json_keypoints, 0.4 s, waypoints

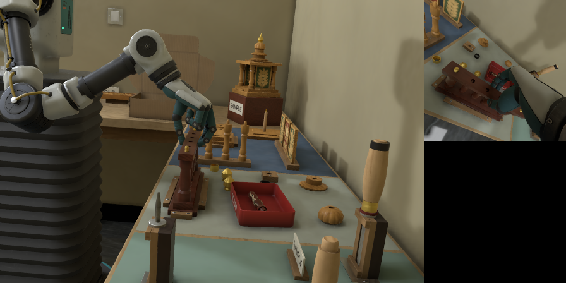R 503 -356 910, 1 -3 -100, 100 -1 1, 24, tips 15 25 124, 24 64 125, 6 64 125, -10 43 56, -22 42 51. Base. Camera 568 -1233 1117, -2 97 -23, 100 4 7
{"arm": {"points": [502.2, -353.2, 1029.6, 481.0, -356.1, 909.4, 525.5, -356.4, 909.8], "thumb": [14.8, 24.6, 124.3], "index": [24.0, 63.9, 125.2], "middle": [6.3, 64.3, 125.2], "ring": [-9.9, 43.1, 55.8], "little": [-21.7, 41.6, 50.8]}, "base": [0.0, 0.0, 0.000]}

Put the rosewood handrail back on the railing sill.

{"arm": {"points": [502.5, -352.4, 1033.8, 481.3, -355.1, 913.7, 525.6, -355.6, 914.1], "thumb": [14.8, 23.0, 124.3], "index": [24.0, 64.5, 125.2], "middle": [6.4, 64.9, 125.2], "ring": [-10.0, 43.4, 55.6], "little": [-21.3, 41.2, 51.7]}}
